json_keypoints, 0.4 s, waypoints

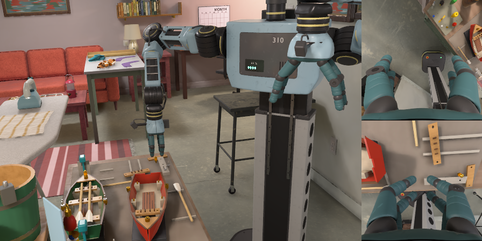R 240 -386 123, 2 -1 -100, -74 -67 -1, 19, tips 19 -18 131, 19 18 131, -19 18 131, -19 -18 131. L 509 226 470, 0 0 -100, 0 -100 0, 112, tips 19 66 131, 19 -66 131, -19 -66 131, -19 66 131. Base. Camera 1258 401 678, -79 -52 -32, -54 84 -4
{"right": {"points": [238.2, -384.9, 243.1, 254.7, -372.4, 123.2, 225.6, -398.9, 122.9], "thumb": [18.6, -17.8, 130.9], "index": [18.6, 17.8, 131.3], "middle": [-18.6, 17.6, 130.8], "ring": [-18.6, -18.0, 131.2]}, "left": {"points": [508.8, 225.8, 589.8, 508.5, 159.9, 469.8, 508.5, 291.6, 469.7], "thumb": [18.6, 66.1, 131.0], "index": [18.6, -66.1, 131.0], "middle": [-18.6, -66.1, 131.0], "ring": [-18.6, 66.1, 131.0]}, "base": [0.0, 0.0, 0.000]}

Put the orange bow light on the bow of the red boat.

{"right": {"points": [122.8, -455.8, 190.1, 138.1, -442.5, 70.2, 110.2, -470.4, 70.0], "thumb": [18.6, -17.9, 130.9], "index": [18.6, 17.7, 131.4], "middle": [-18.6, 17.2, 130.7], "ring": [-18.6, -17.7, 131.2]}, "left": {"points": [508.6, 225.8, 589.7, 508.5, 159.9, 469.8, 508.6, 291.6, 469.7]}}
